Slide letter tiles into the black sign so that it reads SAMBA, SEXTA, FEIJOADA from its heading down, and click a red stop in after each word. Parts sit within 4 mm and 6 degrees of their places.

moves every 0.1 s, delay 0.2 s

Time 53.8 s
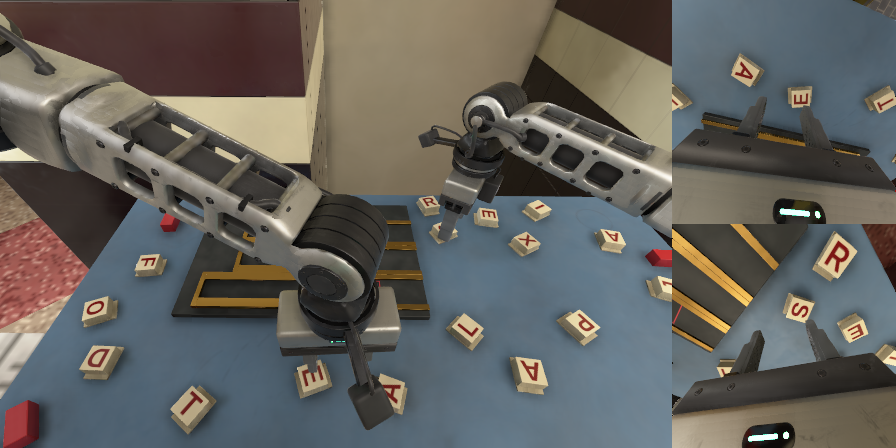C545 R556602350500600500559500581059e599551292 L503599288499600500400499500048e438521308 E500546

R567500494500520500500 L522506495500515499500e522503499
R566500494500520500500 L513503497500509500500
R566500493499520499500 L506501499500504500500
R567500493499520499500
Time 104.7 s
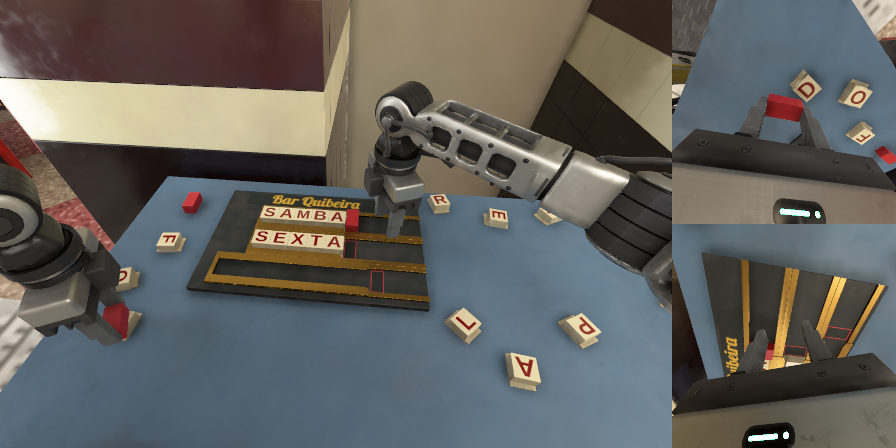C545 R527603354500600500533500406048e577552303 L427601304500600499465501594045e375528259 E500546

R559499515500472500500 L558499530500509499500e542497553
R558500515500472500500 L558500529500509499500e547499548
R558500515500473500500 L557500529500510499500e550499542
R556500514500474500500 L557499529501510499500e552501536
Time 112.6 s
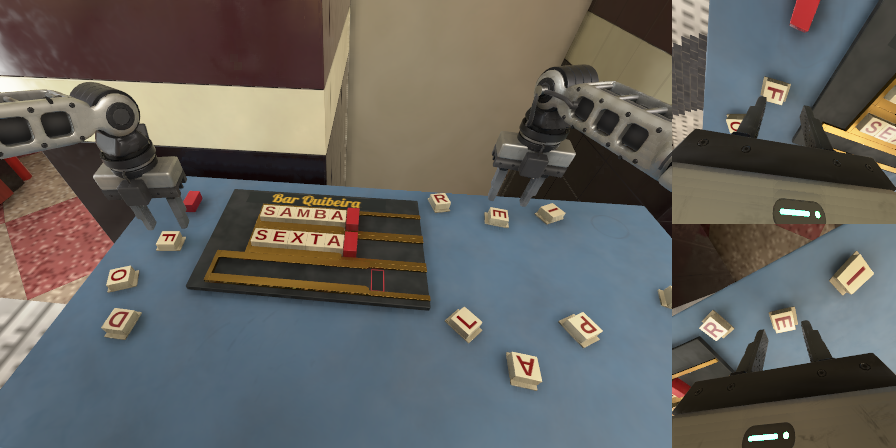C545 R585602369500600500596500472048e594544298 L423602351500600500600500505048e394530288 E500546

hold
L500500500
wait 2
L499510500
L498521500
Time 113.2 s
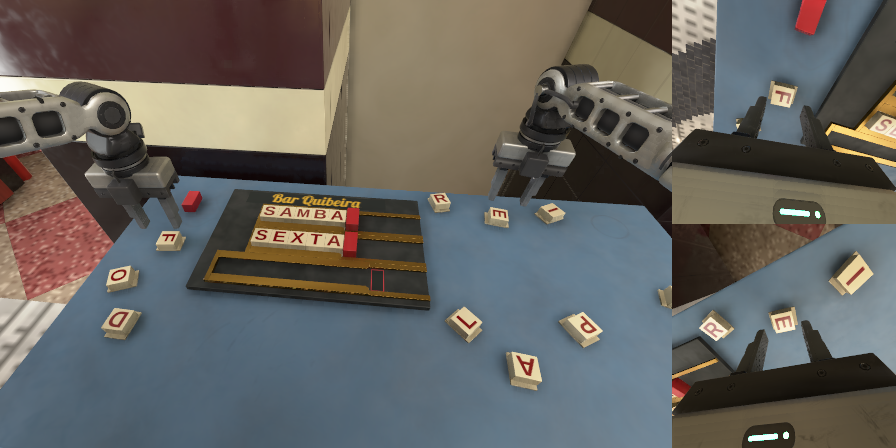C545 R585602369500600500596500472048e594544298 L421603351500600500600500502048e393530287 E500546

L498526499
L499522500
L499514500
L500507500500501500474
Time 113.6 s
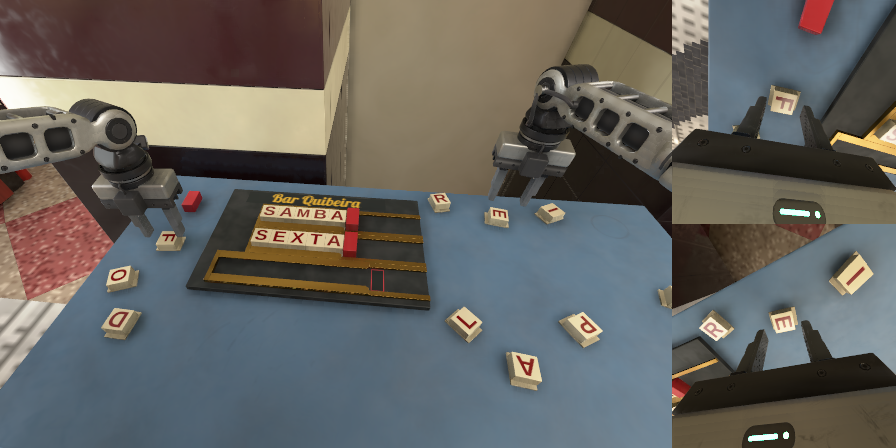C545 R585602369500600500596500472048e594544298 L420610351500600500600500502048e394533288 E500546

hold
hold
hold
L500498500
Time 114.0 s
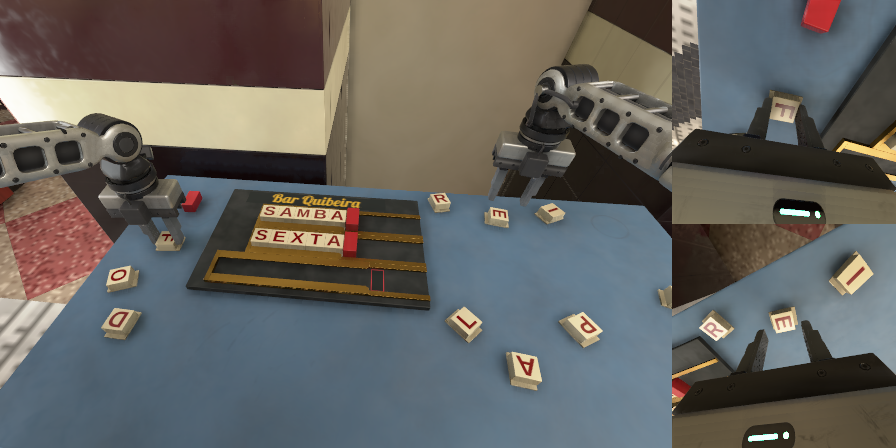C545 R585602369500600500596500472048e594544298 L420613351500600500600500501033e394535288 E500546

L500489500
L502478500500499500500
L510474498500495500500e498486499
L522476495500491500500e501486501
L538482491500485500500e505490506
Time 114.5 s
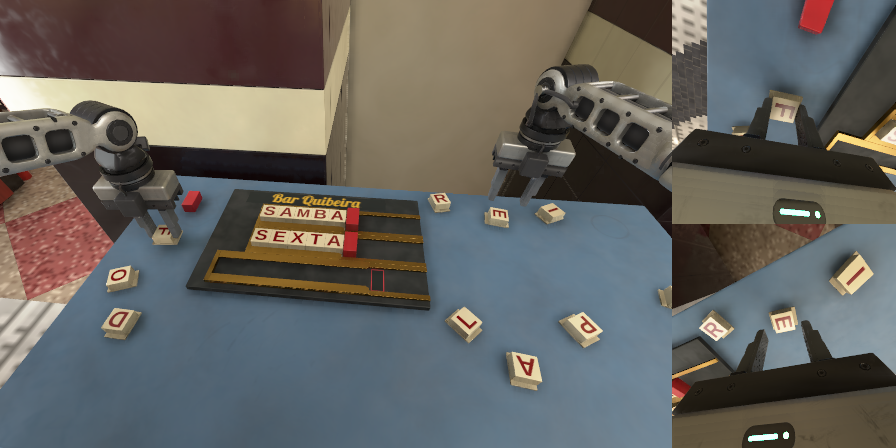C545 R585602369500600500596500472048e594544298 L421607351500600500600500502033e394533288 E500546

L551489488500479500500e512494511
L559495487500476500500e518495515
L561498486500475500500
L561500485499474500500
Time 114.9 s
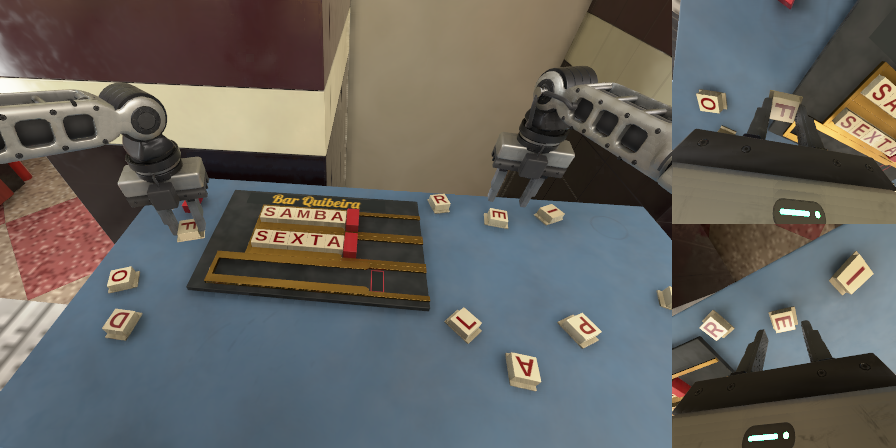C545 R585603369500600500596500472048e594544298 L438601347500600500596500527033e396529290 E500546

L561500486499474499500
L561500486500474499500e533499519
L561500486500474500500e536498518
L561500486500475500500e542500518
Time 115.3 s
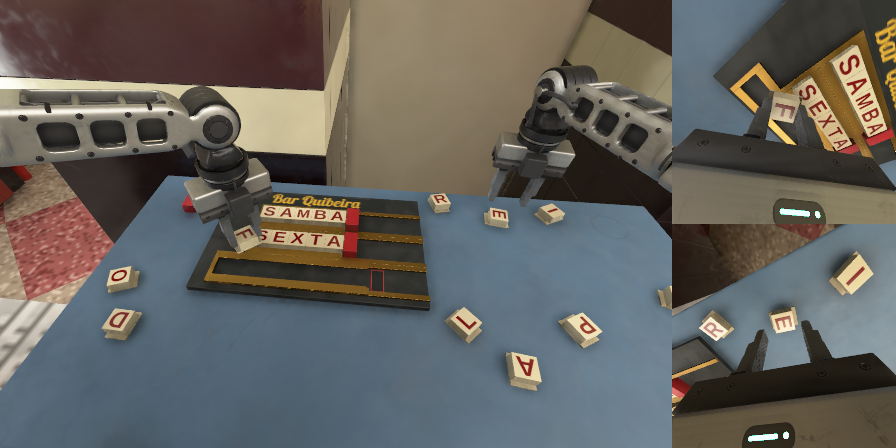C545 R585603369500600500596500472048e594544298 L465601341500600500579500561033e407529298 E500546

L561500486500475500500e543502515
L561500486500474500500e546503513
L560500486500474499500e548503510
L557500487500476499500e548502506
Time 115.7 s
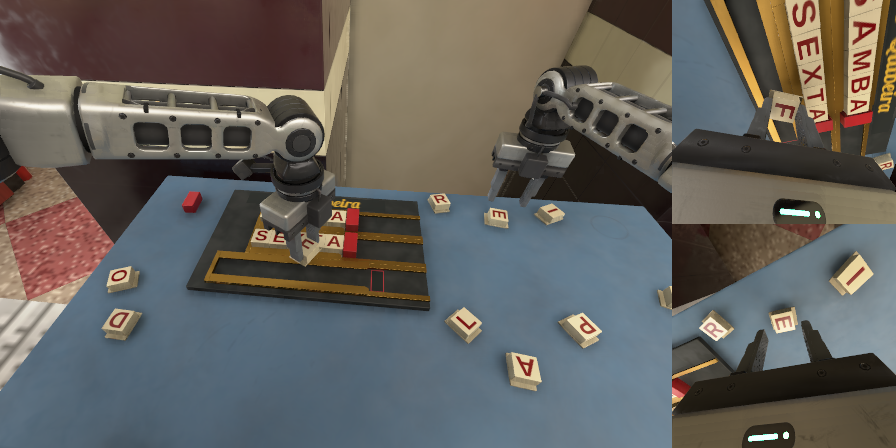C545 R585603369500600500596500472048e594544298 L491601335499600500552500586033e425529306 E500546

L553500488500478500500
L543503490500482500500
L531506492501487499500
L517510496501492499500
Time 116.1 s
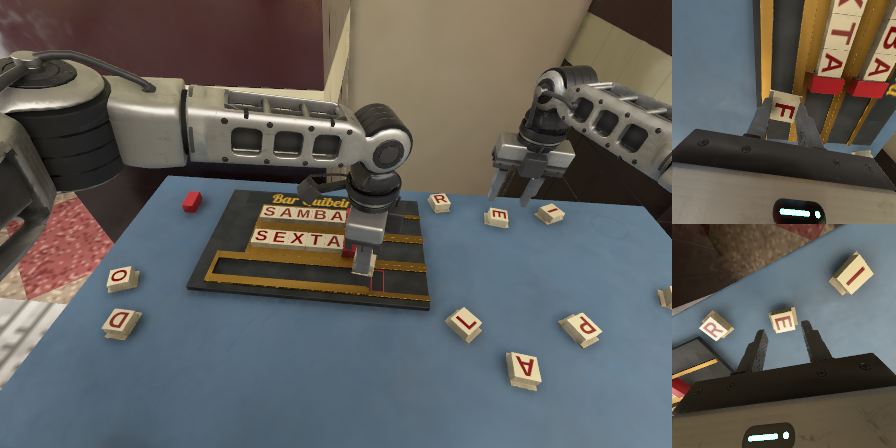C545 R585603369500600500596500472048e594544298 L515601330499600499520501598033e446530309 E500546

L508513499500496500500
L503515500
L501513500
L500508500
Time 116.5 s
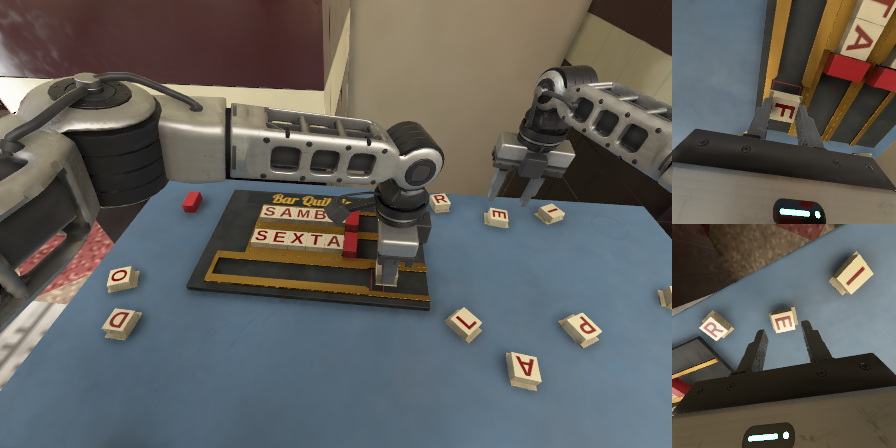C545 R585603369500600500596500472048e594544298 L522606328500600500509500600033e454533308 E500546

hold
L500501500
hold
hold
hold
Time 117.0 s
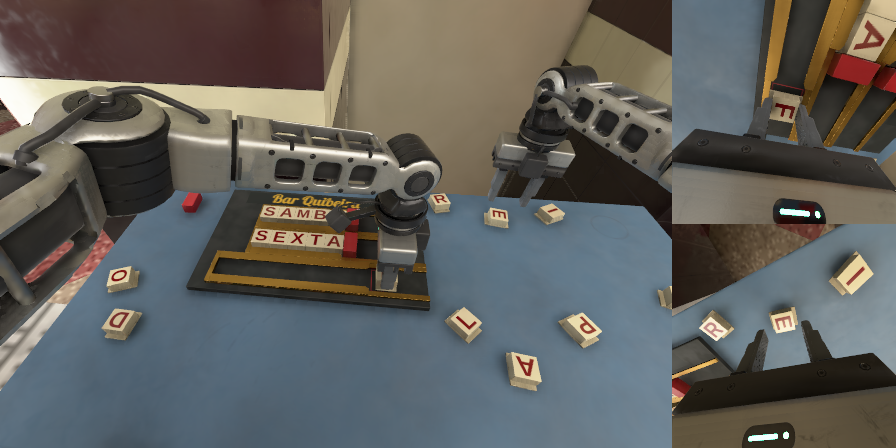C545 R585603369500600500596500472048e594544298 L522609328500600500510500600033e455536308 E500546

hold
L500501500
L500503501
L500505500
L500506500
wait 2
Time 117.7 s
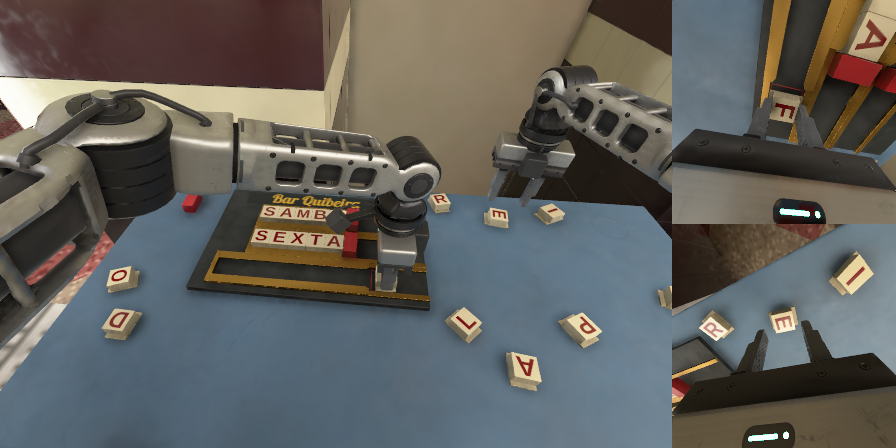C545 R585603369500600500596500472048e594544298 L522610328500600500510500600033e455536308 E500546

hold
L493502500
R500502500 L486501501
R499511499 L479501502e481495502
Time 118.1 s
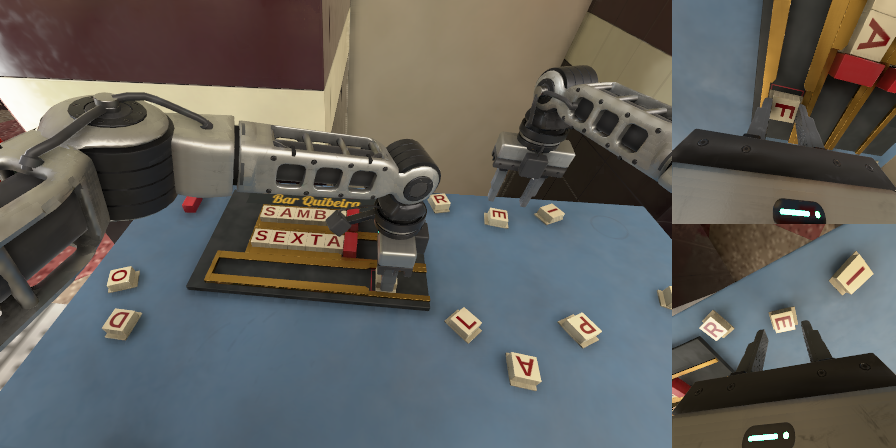C545 R585603369500600500596500472048e594544298 L522611329500600500510500600033e455537308 E500546

R498521498 L477501503
R499525498 L481501502
R499522499 L486501501
R500514500 L492501501
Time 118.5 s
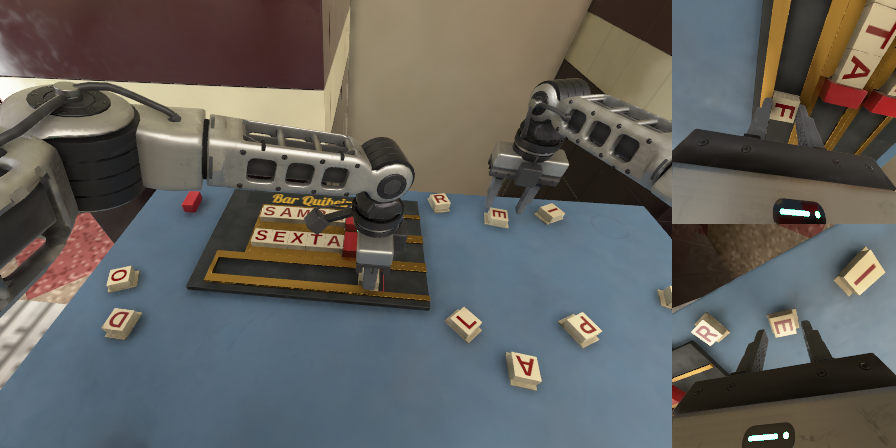C545 R584609368500600500596500472048e594546298 L513610329500600500510500600033e448535309 E500546

R500507500500500500474 L496501500500500500515
hold
L500501500
hold
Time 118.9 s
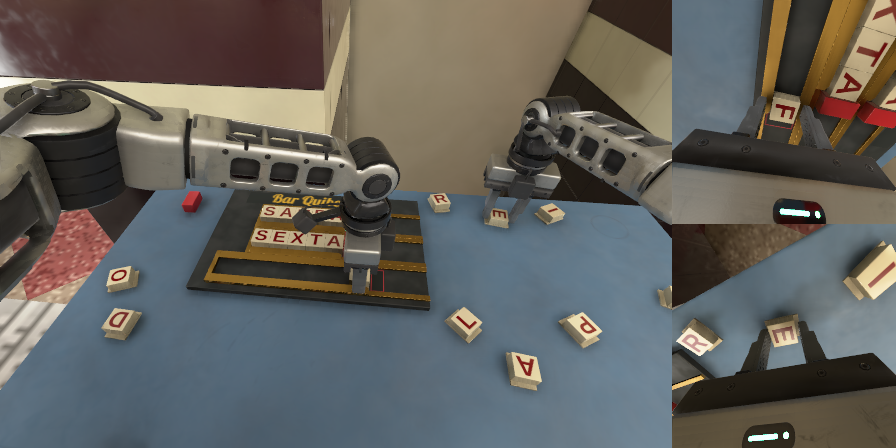C545 R584614368500600499596500472033e592549297 L510611329500600500510500600048e444535309 E500546

R500498500 L501498500
R500488500 L500490500
R499478499500499500500 L498482500
R492474494500493500500 L489483498500502500500
R482476489500486500500 L476489495500505500500
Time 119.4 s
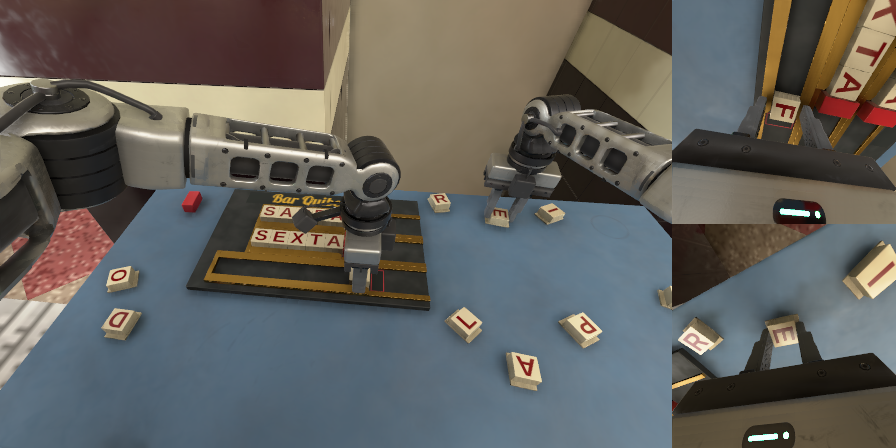C545 R584612368500600500596500472033e593548297 L510609329500600500510500600048e444534308 E500546

R468482481500475500500 L458493492500509500500e458489496
R457489473500466500500 L443494489500512500500
R452495468500461500500 L435496487499513500500
R450499467499459500500e503502497 L433499487499514500500e439493477
